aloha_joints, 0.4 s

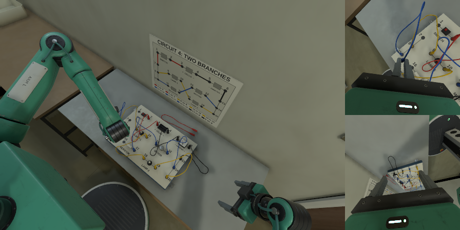R joints 128 86 -120 110 -62 82 123, 475 -428 255, 8 45 -89, -99 17 0, 90. L joints 107 19 -118 127 -91 95 -36, 414 145 138, 16 51 -84, 66 -69 -30, 9. Torso joints 597. Base. Camera 262 -276 898, 45 28 -84, 61 -79 6
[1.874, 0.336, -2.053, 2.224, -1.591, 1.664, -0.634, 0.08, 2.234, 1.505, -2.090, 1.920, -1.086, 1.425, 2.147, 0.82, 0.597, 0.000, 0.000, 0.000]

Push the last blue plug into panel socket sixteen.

[1.811, 0.209, -2.114, 2.240, -1.799, 1.656, -0.182, 0.00, 2.232, 1.504, -2.091, 1.921, -1.087, 1.422, 2.147, 0.82, 0.599, 0.000, 0.000, 0.000]
